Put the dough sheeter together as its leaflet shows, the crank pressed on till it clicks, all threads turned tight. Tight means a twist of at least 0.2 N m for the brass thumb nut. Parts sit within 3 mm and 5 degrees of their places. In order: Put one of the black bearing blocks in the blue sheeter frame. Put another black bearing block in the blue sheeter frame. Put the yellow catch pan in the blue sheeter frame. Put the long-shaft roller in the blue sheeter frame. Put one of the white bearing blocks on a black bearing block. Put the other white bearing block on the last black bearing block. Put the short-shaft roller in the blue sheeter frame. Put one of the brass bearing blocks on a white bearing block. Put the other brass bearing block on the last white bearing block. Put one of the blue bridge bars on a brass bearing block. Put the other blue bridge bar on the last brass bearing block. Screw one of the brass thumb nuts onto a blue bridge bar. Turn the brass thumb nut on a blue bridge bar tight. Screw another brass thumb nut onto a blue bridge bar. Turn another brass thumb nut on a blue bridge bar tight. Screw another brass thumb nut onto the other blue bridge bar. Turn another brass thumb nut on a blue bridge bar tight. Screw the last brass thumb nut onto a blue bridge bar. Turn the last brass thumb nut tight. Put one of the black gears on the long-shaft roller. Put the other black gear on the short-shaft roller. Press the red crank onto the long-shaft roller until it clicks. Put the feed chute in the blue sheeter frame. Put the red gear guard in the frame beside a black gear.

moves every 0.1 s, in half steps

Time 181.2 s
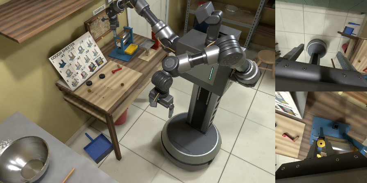C547 R439751648500600499511500599024e487654604 L518721419500600500425500566110e586637431

R500500500500612500500
R500500500500614500500
R500500500500612500500
R500500500500612500500e510506515
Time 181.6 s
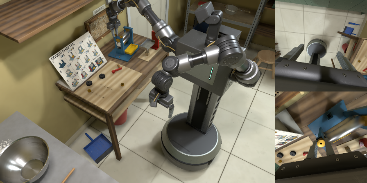C547 R439751648500600499581500559024e490655609 L518721419500600500425500566110e586637431

R500500500502610499500
R500500500502614499500
R500500500500614500500
R500500500500612500500
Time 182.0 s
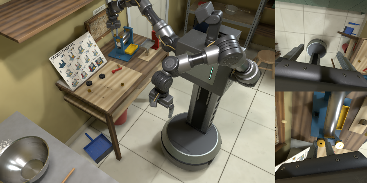C547 R439751648500600500598500481024e493657613 L518721419500600500425500566110e586637431

R500500500500610500500
R500500500500612500500
R500500500500614500500
R502500499500612500500
